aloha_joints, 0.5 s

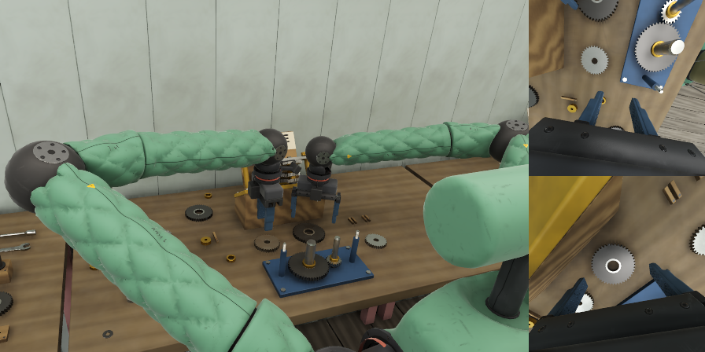R joints 108 33 -105 108 -77 81 -78, 721 -50 69, -1 0 -100, -50 -87 1, 110. L joints 123 44 -112 120 111 -80 -20, 637 138 140, 0 0 -100, -100 0 0, 47. Torso joints 486. Base. Camera -244 483 768, 83 -32 -47, -33 -94 6
[2.146, 0.760, -1.962, 2.099, 1.933, -1.389, -0.346, 0.43, 1.884, 0.579, -1.825, 1.882, -1.345, 1.422, -1.369, 1.00, 0.486, 0.000, 0.000, 0.000]

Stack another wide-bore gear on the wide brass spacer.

[2.109, 0.868, -2.007, 1.959, 1.876, -1.431, -0.572, 0.63, 1.869, 0.566, -1.831, 1.874, -1.361, 1.406, -1.362, 1.00, 0.485, 0.000, 0.000, 0.001]
